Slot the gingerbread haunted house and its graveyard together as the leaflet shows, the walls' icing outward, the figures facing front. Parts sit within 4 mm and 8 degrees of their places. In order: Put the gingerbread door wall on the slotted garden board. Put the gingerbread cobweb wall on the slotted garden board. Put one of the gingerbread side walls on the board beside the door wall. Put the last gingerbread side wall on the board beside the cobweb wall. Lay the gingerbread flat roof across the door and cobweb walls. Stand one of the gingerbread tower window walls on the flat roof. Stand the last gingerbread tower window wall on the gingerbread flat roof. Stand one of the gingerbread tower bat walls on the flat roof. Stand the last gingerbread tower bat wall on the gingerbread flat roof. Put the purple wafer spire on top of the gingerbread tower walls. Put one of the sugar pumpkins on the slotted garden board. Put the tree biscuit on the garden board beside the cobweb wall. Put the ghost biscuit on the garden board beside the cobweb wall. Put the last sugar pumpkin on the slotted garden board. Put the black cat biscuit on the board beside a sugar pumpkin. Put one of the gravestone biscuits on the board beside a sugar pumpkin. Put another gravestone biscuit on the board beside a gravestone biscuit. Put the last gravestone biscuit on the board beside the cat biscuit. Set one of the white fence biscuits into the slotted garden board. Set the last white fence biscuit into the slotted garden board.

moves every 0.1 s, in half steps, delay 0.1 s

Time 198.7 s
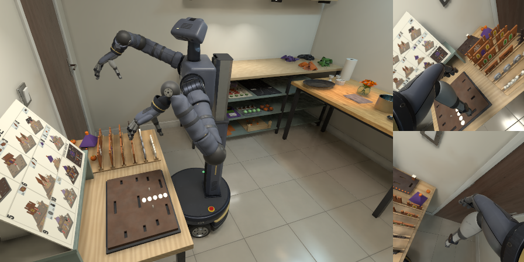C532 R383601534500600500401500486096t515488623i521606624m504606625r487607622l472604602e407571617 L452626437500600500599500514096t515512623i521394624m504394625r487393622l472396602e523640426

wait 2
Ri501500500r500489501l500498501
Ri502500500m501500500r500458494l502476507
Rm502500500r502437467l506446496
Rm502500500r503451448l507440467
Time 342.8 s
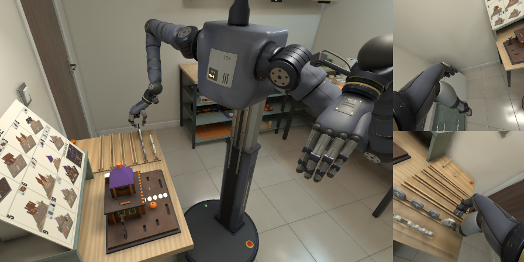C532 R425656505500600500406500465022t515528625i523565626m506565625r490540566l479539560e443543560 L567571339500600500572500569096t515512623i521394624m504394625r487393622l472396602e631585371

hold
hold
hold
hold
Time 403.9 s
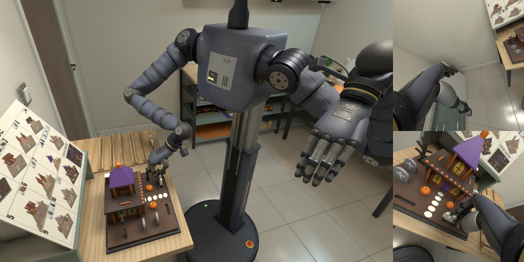C532 R466665418498600500405498470001t515537624i524553625m506554625r490543556l478542551e432602479 L567574339500600500572500569096t515512623i521394624m504394625r487393622l472396602e631588371

R500510500501500496500
R500512500502500497500
R500510500
R500510500501500498500
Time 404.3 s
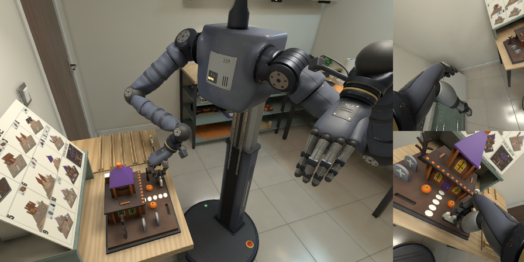C532 R466667418501600501405501470001t515537624i524553625m506554625r490543556l478542551e432602479 L567574339500600500572500569096t515512623i521394624m504394625r487393622l472396602e631588371

R500512500
R500512500
R500512500
R500512500
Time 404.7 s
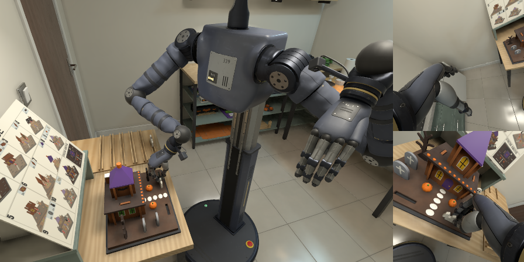C532 R466669418501600501405501470001t515537624i524553625m506554625r490543556l478541551e433603480 L567574339500600500572500569096t515512623i521394624m504394625r487393622l472396602e631588371

R500510500
R500508500
hold
hold
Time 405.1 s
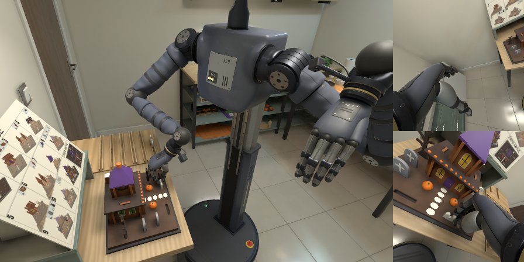C532 R466671418501600501405501470001t515537624i524553625m506554625r490543556l478542551e433604480 L567574339500600500572500569096t515512623i521394624m504394625r487393622l472396602e631588371

Rt502509497i499496498m499496498
R500502500t500502499i500499499m500499499
Rt500499500i500501500m500501500
R500500500t500498500i500502500m500502500
R500496500t500497500i500503500m500504500
R500490500t500496500i500505500m500505500
